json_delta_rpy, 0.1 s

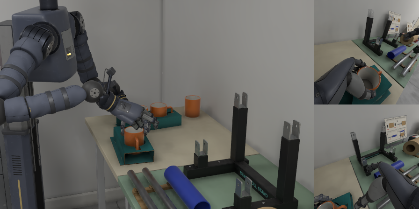R 447 -278 1061, 22 63 -74, 94 -34 0, 96, tips 15 -13 123, 24 106 124, 7 106 125, -10 41 66, -21 39 60. L 395 -95 948, 5 -70 -71, -100 -7 0, 72, tips 14 -5 125, 21 -91 126, 4 -92 125, -12 -87 122, -28 -90 109. Base. Camera 645 -1746 1622, -9 94 -32, 100 10 0

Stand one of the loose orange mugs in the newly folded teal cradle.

{"left": {"position": {"x": 0.0, "y": 0.0, "z": -2.9}, "grip": 0.60}}
